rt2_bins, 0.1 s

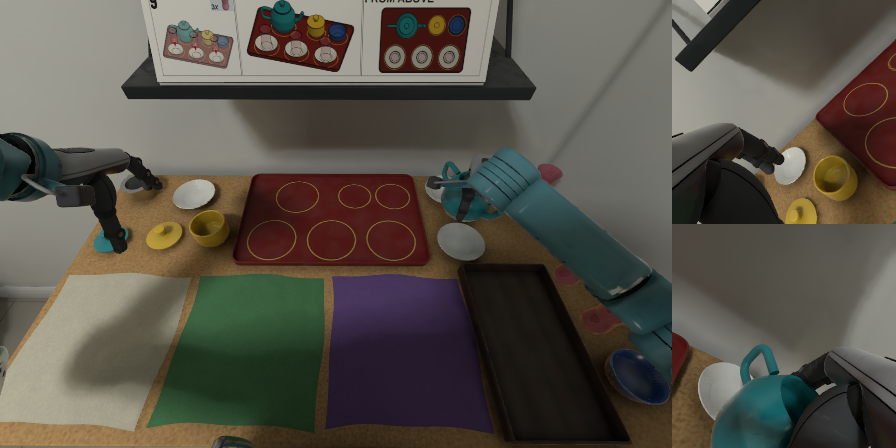R 586 -279 78, 19 -9 -98, 88 -43 21, 96, tips 14 -11 123, 21 105 124, 4 101 126. L 433 294 200, 0 0 -100, -100 0 0, 96, tips 15 12 123, 21 -106 124, 4 -106 125. Base. Head 0 52. Camera 153 0 530, 61 0 -79, 0 -100 0

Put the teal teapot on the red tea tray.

0 129 140 128 128 128 138 31 128 128 128 128 128 128 128 128 128 128 128 128 128 128 128 0 128 128 128 128 128 128 128 128 128 128 128 128 128 128
